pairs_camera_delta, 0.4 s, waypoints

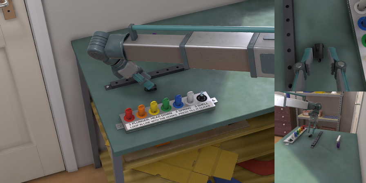R 33 -35 1544, 64 46 62, 24 64 -73, 29. Base. Camera 1059, -5 -74 -67

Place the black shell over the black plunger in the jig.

position x=+3 y=+19 z=+22 rotation rx=+1.3 ry=+3.0 rz=-3.0
